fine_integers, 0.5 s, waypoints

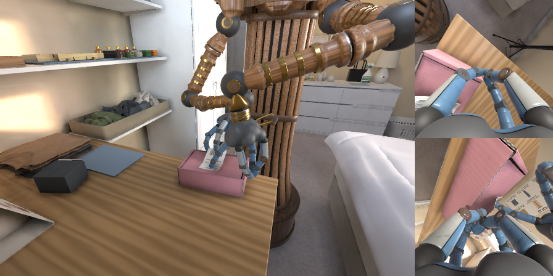R 552 -119 864, 81 -16 -57, 56 -12 82, 10, tips 0 -4 177, -21 0 142, -1 25 178, -50 0 179. L 652 28 866, 4 25 -97, 10 96 26, 135, tips 0 10 179, 13 -1 181, 0 -145 157, -13 0 181. Base. Camera 1193 98 1235, -84 -35 -42, -38 92 -1
55210,-11932,86391,17743,14441,7620,955,0,-450,17711,-2071,1,14225,-70,2466,17775,-4959,14,17869,65231,2765,86648,1681,30893,4033,13543,0,1025,17865,1284,-62,18065,25,-14477,15729,-1288,-38,18054,0,0,0

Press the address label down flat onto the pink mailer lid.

55368,-11924,86319,17746,14445,7609,2629,0,-1988,17925,-2014,1,14177,-70,2509,17730,-4983,21,17876,65087,3483,85121,1408,30572,6302,12072,0,973,17852,960,-26,17940,-390,-13458,16444,-1015,6,17855,8,1,-1
